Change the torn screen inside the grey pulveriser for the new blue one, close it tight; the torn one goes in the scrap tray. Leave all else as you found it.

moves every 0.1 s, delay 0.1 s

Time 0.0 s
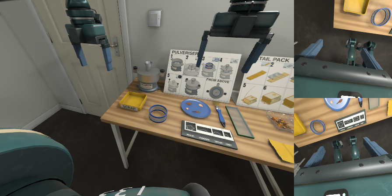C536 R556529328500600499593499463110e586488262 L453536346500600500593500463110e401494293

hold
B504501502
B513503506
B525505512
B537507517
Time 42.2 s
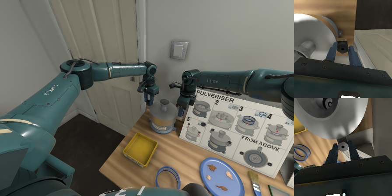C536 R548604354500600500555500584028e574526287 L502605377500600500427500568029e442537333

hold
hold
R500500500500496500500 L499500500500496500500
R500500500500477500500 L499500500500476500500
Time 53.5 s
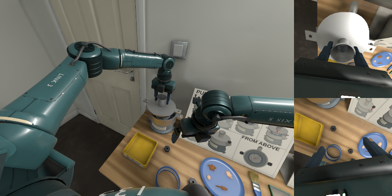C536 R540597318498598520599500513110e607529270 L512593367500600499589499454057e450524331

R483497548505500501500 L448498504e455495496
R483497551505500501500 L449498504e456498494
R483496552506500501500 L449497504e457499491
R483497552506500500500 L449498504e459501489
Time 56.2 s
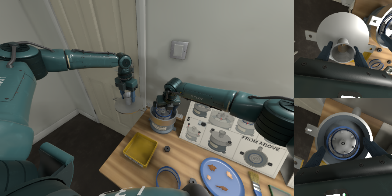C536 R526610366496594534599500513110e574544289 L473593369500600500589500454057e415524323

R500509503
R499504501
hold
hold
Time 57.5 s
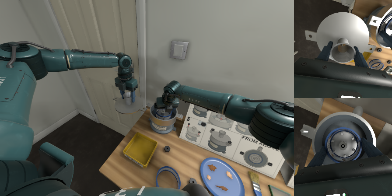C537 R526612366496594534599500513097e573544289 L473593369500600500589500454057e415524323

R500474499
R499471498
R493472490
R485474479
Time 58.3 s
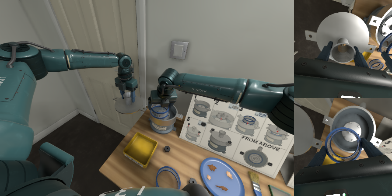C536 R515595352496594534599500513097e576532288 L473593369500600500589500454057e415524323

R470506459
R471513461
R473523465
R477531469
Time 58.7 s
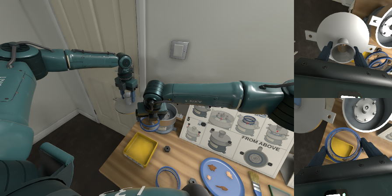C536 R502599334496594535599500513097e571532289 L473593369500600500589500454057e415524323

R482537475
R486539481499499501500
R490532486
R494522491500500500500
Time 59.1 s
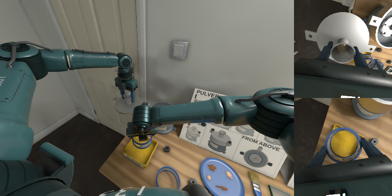C536 R494615324495594534599500513097e566540290 L473593369500600500589500454057e415524323

R497511495
R499503499
hold
hold
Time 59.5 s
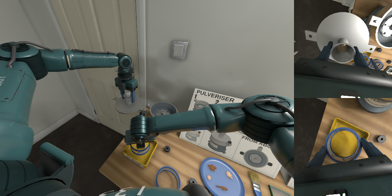C536 R493620323496594534599500513097e564542291 L473593369500600500589500454057e415524323

R492502495
R484506490
R480512488
R481517490
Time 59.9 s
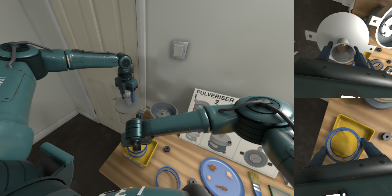C536 R487623319496594534599500513097e559544291 L473593369500600500589500454057e415524323

R488518494e489517499
R496517497e498521498
R499522497e500520498
R499521497
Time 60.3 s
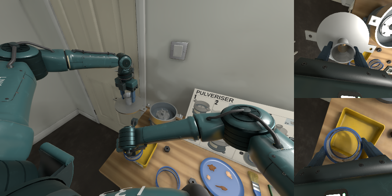C536 R484627319495593536599500513097e556550291 L473593369500600500589500454057e415524323

R500518498
R500516498497500500512 L500498501
hold
hold
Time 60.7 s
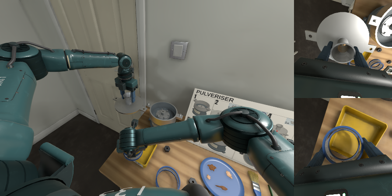C536 R484631318496594534599500513107e556553290 L473593369500600500589500454057e415524323

hold
hold
hold
R500500500
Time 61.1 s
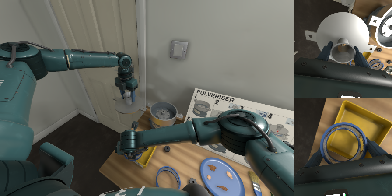C536 R484632318495594533599500513110e556553290 L473592369500600500589500454057e415523323

hold
hold
R500495501499500503495
R500490502497500506500
R500488502495499508500
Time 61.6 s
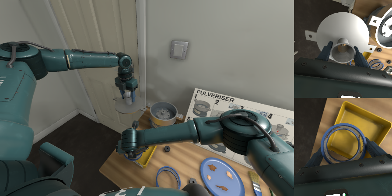C536 R484630318491595532599505512105e559552290 L473592369500600500589500454057e415523323

R500488502495499509500
R500490502495500508500
R500492502496500506500
R499496501498500504500
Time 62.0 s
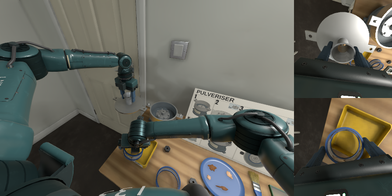C536 R484625319479595524598518512105e565553290 L473592369500600500589500454057e415524323

R500499500
hold
R500500500500500500460
R500500500500500500460
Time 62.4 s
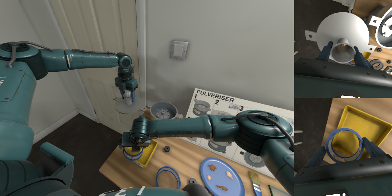C536 R484625319479595524597519512104e566553290 L473592369500600500589500454057e415524323

R500500499500500500460
R500500499500500500490
R500499500500500500490
R502497501501499498490
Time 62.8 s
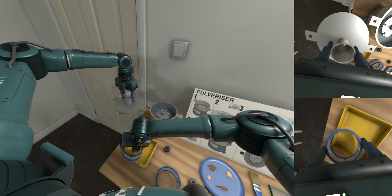C536 R484625319479595523597519512097e566553290 L473592369500600500589500454057e415524323

R505493502502498497500
R507492502503498496500
R509492503504497495500
R509494504504496495500
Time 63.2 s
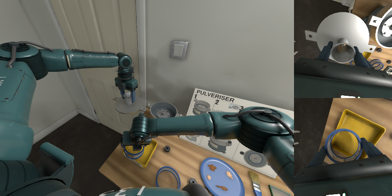C536 R487622321484595528598511517097e566549290 L473592369500600500589500454057e415524323

R510496505503497495500
R510499504503497495500
R508501503503497495500
R507502503503497495500
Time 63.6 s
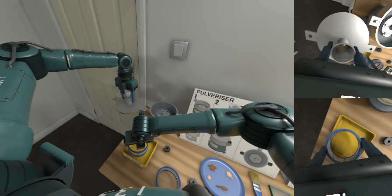C536 R491622322489595531598504522097e566546290 L473592369500600500589500454057e415524323

R506502503503498496500
hold
R501500500
R500500499
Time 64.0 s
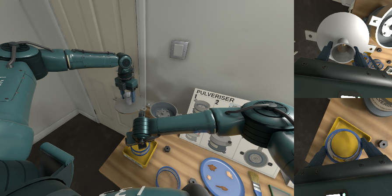C536 R492622323492594533597500524097e566546290 L473592369500600500589500454057e415524323

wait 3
R500508500
R499516500
R499517500
R500515500
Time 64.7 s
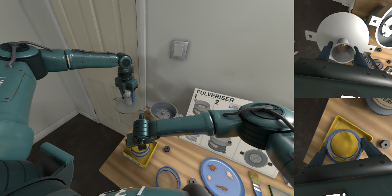C536 R492627323492594533597500524097e565549290 L473592369500600500589500454057e415524323

R500512500
R500509500
R500506500
R500503499500499500513
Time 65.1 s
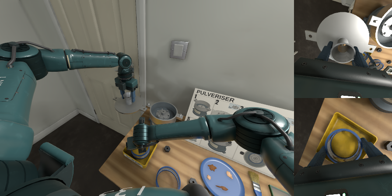C536 R492632323492594533597500523097e564552290 L473592369500600500589500454057e415524323

R500501499
R500501499500500500500
R500500500
hold
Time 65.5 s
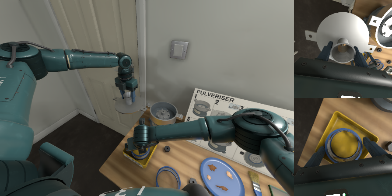C536 R492633323492594533597500524110e564552290 L473592369500600500589500454057e415524323

hold
R501488499500497500500
R502476497500494500500
R510472489500491500500
R519474478500488500500
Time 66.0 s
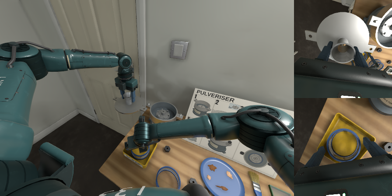C536 R493626322490594532595500530110e569546290 L473592369500600500589500454057e415524323

R526483469501487500500
R530494464500488500500
R532498462500489500500
R533498462500489500500
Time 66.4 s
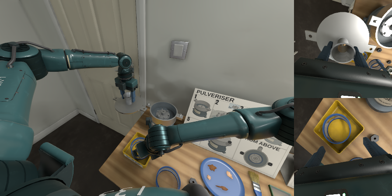C536 R505620309484594530588500547110e585540285 L473592369500600500589500454057e415524323

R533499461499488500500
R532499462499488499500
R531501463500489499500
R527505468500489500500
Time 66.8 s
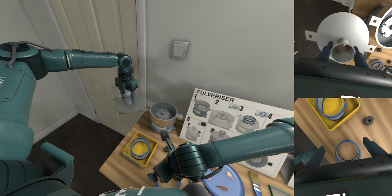C536 R519619292479594527578500563110e601537276 L473592369500600500589500454057e415524323

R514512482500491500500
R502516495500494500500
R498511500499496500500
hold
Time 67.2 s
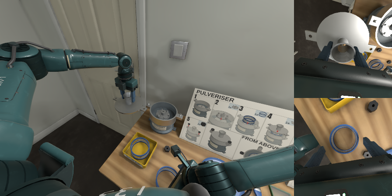C537 R524624285475594524569500572110e605539274 L473593369500600500589500454057e415524323

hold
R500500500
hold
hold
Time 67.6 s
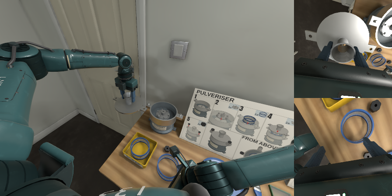C536 R524624285475594523569500572110e605539274 L473592369500600500589500454057e415524323

R502500508
R504500518
R505501525
R505501528501500500500
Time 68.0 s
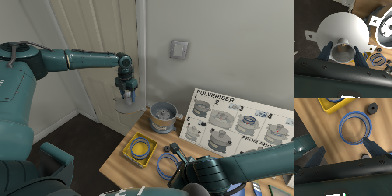C536 R526625292475594523569500572110e605537274 L473592369500600500589500454057e415524323

R504500524
R503500517
R502500509
hold
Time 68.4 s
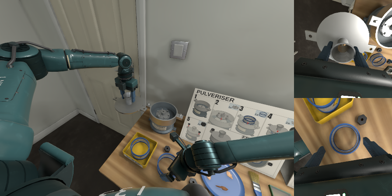C536 R527625300475594524569500572110e604536274 L473592369500600500589500454057e415524323

hold
hold
R499505502
R497511504
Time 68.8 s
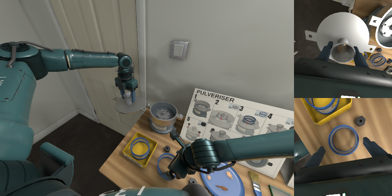C536 R527627301475594524569500572110e604536275 L473592369500600500589500454057e415524323

R496514503
R497513503
R497512503
R497511503
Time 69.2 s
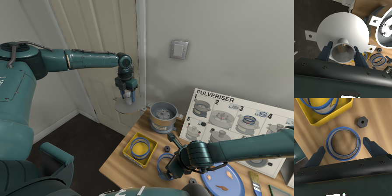C536 R525632302475594524569500572110e602541276 L473592369500600500589500454057e415524323

R498506501
hold
hold
R500500500500500500460
R500500500500500500460
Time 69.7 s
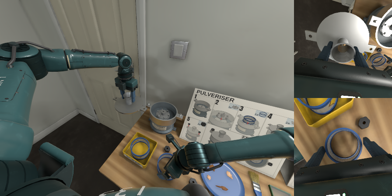C536 R525633302475594524569500572110e601542277 L473592369500600500589500454057e415524323

R500500499500500500460
R500500499500500500460
R500497500500501500490
R501487500500503500490
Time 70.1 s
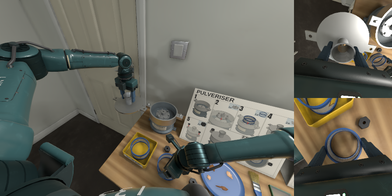C536 R525633302475594524570500572097e601542277 L473592369500600500589500454057e415524323

R501475500500504500490
R501463500500506500500
R501454501500508500500
R500451502500509500500
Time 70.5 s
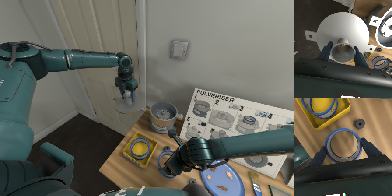C536 R525618303478594526576500565097e603532275 L473593369500600500589500454057e415524323

R500451505500510500500e499465493
R501455515500511500500
R501460526500511499500
R500471537500511500500
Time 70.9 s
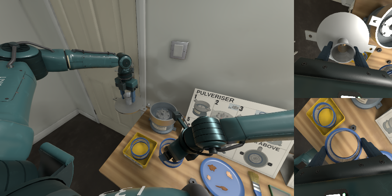C536 R526600308482594529585500553097e602519272 L473593369500600500589500454057e415524323

R500482546500511500500
R501492550500510500500
R501497551501509500500
R500500551501509500500
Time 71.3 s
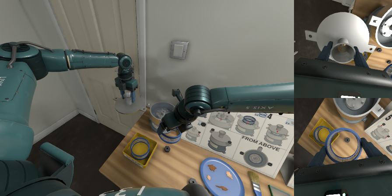C536 R526593328487594531592500539097e595520277 L473593369500600500589500454057e415524323

R500500551501509500500
R501500551501509500500
R501500551501509500500
R501501549501509500500
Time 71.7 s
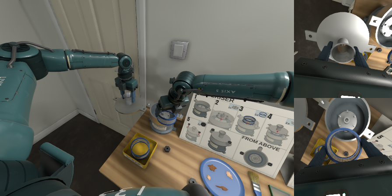C536 R526593350491594532597500526097e583526285 L473593369500600500589500454057e415524323

R501504544501508500500
R501510529501507500500
R501515513501505499500
R501511504
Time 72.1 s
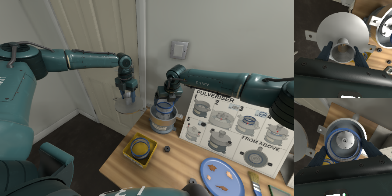C537 R526596366495594533599501514097e573533289 L473593369500600500589500454057e415524323

hold
hold
R500500499
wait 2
R500510500
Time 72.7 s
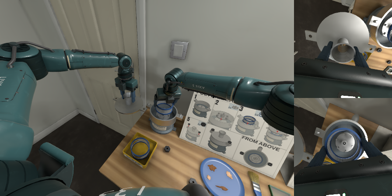C536 R526598366496594533599500513097e572533289 L473593369500600500589500454057e415524323

R500520500
R499523500
R500522500
R500517499
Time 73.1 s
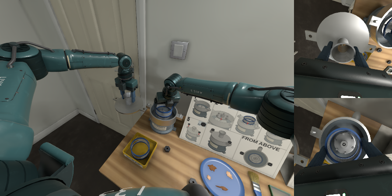C536 R526608367496594533599500513097e571538290 L473593369500600500589500454057e415524323

R500511499
R500507500501500500500e499501500
R499507500e498500500
R500504499
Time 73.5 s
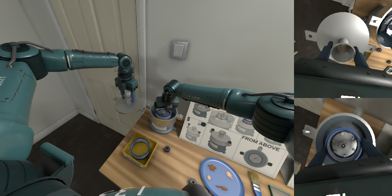C536 R526612367496594534599500513097e571540290 L473593369500600500589500454057e415524323

hold
hold
hold
R500500499500500500513
hold
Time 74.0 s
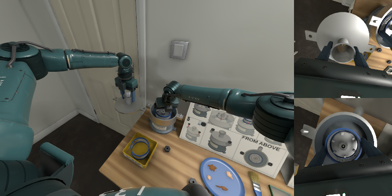C536 R526612367496594534599500513097e571540290 L473592369500600500589500454057e415523323

hold
R500500500
R500493500
R500481500
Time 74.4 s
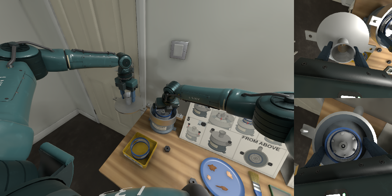C536 R526612366496594534599500513110e571539290 L473592369500600500589500454057e415524323

R502469495499500500500 L507498499
R504462485497500500500 L519498498
R509468472495500499500 L532497497499500500500
R513485457493500499500 L541497496e533495512
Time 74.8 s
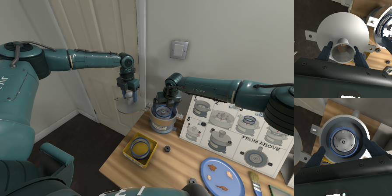C536 R528597360496595531599500513110e577529287 L481593369500600499589499454057e421523326

R516498448491500499500 L547497496e537495511
R516501446490500499500 L549497495e540497510
R516501445490500499500 L548497495e540499508
R516502445490500499500 L548497496e540500505
